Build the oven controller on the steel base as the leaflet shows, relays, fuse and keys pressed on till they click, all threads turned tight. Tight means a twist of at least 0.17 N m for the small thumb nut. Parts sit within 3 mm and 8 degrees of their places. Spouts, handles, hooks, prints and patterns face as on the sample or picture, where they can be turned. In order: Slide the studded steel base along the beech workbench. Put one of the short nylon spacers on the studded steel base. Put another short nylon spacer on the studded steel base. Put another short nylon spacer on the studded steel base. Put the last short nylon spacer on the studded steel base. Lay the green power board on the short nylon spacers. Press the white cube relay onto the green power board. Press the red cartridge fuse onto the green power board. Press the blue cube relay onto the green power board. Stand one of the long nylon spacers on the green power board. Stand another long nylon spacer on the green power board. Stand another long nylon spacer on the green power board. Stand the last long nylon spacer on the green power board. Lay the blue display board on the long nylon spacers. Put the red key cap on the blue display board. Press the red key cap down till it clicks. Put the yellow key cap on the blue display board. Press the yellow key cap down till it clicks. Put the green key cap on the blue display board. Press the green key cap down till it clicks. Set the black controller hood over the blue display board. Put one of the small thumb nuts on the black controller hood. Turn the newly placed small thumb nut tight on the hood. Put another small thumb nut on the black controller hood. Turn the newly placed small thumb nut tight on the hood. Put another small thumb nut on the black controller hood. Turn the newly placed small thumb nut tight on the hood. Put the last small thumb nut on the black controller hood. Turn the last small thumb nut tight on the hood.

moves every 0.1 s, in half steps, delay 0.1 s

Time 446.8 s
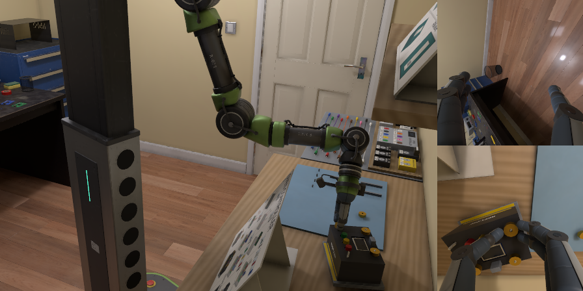C524 R594664492500600501510499599022t500480645i512519646m488519646e511603532 L345674707504574567489567427126t500575645i512426647m488426647e399606617

R499500498500368500500i500502500m500502500
R499500498499370498500t500497501
R499498498499372498500t500499501i500501501m500501501
R499502498499400496500t500504501i500496501m500496501
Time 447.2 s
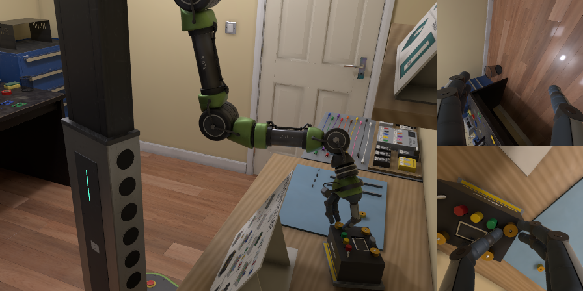C524 R594664493499600501437499577026t500478645i512521646m488521646e501605534 L345674707504574567489567427126t500575645i512426647m488426647e399606617

R501506496499442498500t500505500
R501510496t500506500i500495500m500495500
Rt500503499i500497499m500497499
R499504498500526500500t500505498i500496498m500495498
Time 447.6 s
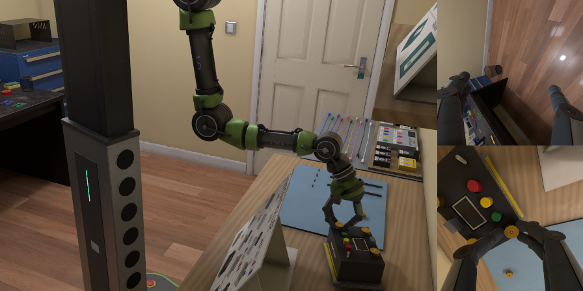C524 R594665492499600500414500551018t500483646i512518647m488518647e499605534 L345674707504574567489567427126t500575645i512426647m488426647e399606617

R497502499500566500500t500507497i500494498m500493498
R497502499500602500500t500508497i500493498m500492498
R497500499500620500500t500506498i500496499m500495498
R497500499497628499500t500507497i500496498m500495498
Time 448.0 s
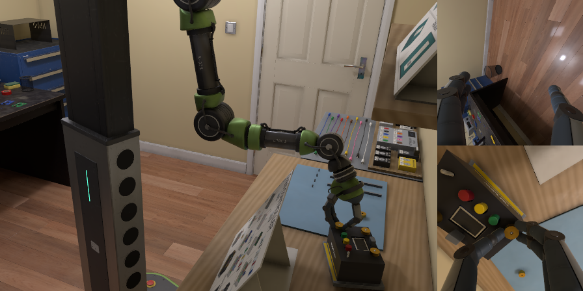C524 R594665492499600501440499580015t500484645i512516646m488516646e503605533 L345674707504574567489567427126t500575645i512426647m488426647e399606617

R497500499497632499500t500508497i500495498
R497500499498634501500t500509496i500494498m500494498
R497500499498634501500t500509497
R497500499501632502500
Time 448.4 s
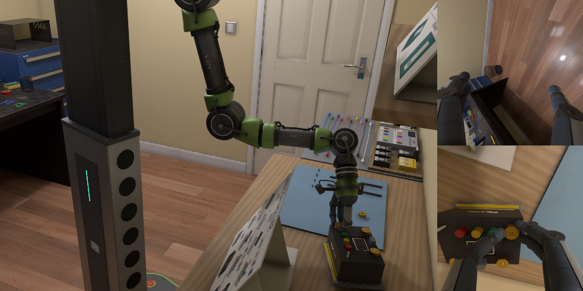C524 R593666492500600500514500599014t500484644i512516646m488516646e514602531 L345674707504574567489567427126t500575645i512426647m488426647e399606617

R498498501500632500500m500493498
R498498501501612502500
R500498500501572502500
hold
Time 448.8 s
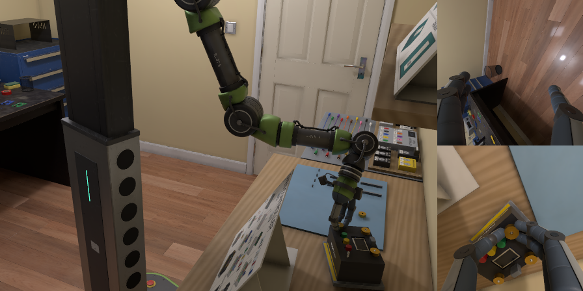C524 R593666492500600499577500564014t500484645i512516646m488516646e525597527 L345674707504574567489567427126t500575645i512426647m488426647e399606617

hold
hold
R500494500t500507497i500495498m500495498
R500490500500490500500t500503499i500498499m500498499
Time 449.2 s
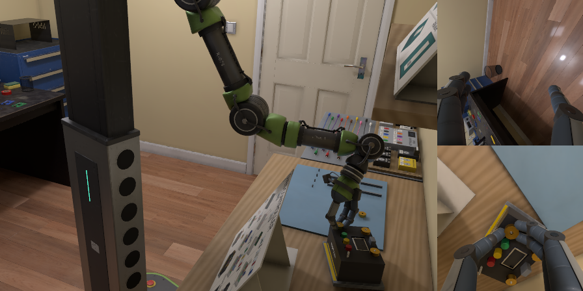C524 R593665492499600500581501558014t500484645i512516646m488516646e526597527 L345674707504574567489567427126t500575645i512426647m488426647e399606617

R502488499500454500500t500499500i500501500m500501500
R502490499502412499500t500498500i500502500m500502500
R500492500502382499500t500498500i500503500m500504500
R498496501500370500500t500498500i500503500m500504500
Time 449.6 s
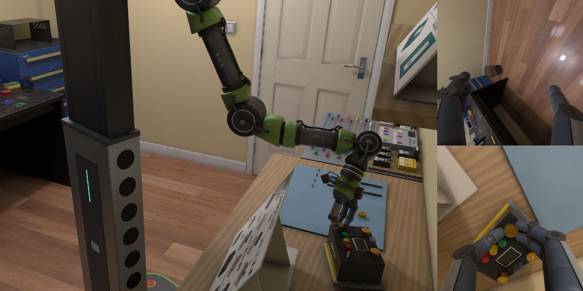C524 R594664492500600500559500581019t500481645i512518646m488517646e520600530 L346674707504574567489567427126t500575645i512426647m488426647e399606617

R497498499499368498500
R497500499499368498500t500498500m500502500
R499500498499368498500t500498500i500501500m500502500
R499500498500368500500t500498500i500501500
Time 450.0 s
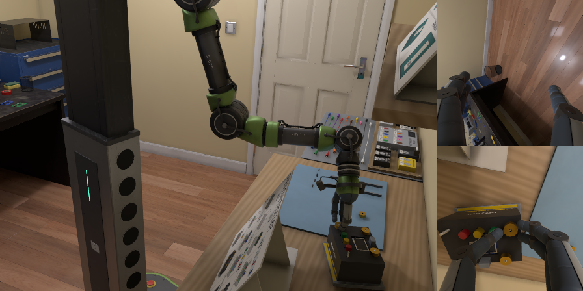C524 R594664492499600501484499599024t500479645i512520646m488520646e507604533 L345674707504574567489567427126t500575645i512426647m488426647e399606617

R500500500499370498500i500501500
R499500498499378498500t500503500i500498500m500497500
R499504498499412496500t500505500i500496500m500496500
R499510496499454498500
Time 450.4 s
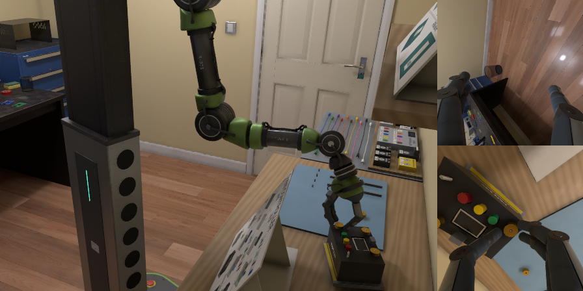C524 R594664493499600500421499561024t500479645i512520646m488520646e499605534 L345674707504574567489567427126t500575645i512426647m488426647e399606617

Rt500504500i500496500m500496500
R499506498500504500500t500501500i500501500m500501500
R499502498500538500500t500504498i500498499m500498499
R497502499500576500500t500507497i500494498m500495498
